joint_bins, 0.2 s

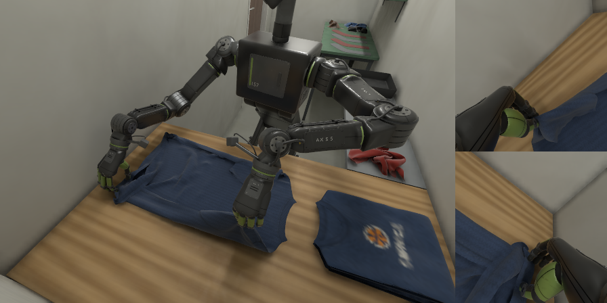R joints 47 22 -19 66 28 -71 3, 659 -285 30, -1 -1 -100, 100 7 -1, 44, tips 15 18 124, 21 76 125, 4 77 125, -13 77 122, -27 79 109. L joints 95 41 -97 93 61 -67 63, 596 190 148, 0 0 -100, -100 -7 0, 0, tips 16 -40 125, 22 -53 127, 6 -49 126, -12 -47 121, -28 -49 109. Torso joints 364. Base. Camera 877 311 675, -62 -39 -69, -54 84 2

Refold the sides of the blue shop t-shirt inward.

128 128 128 127 128 129 128 117 128 128 128 128 128 128 128 128 128 128 128 128 128 128 128 128 128 128 128 128 128 128 0 128 128 128 128 128 128 128 128 128 128 128 128 128 128 128 128 128 128 128
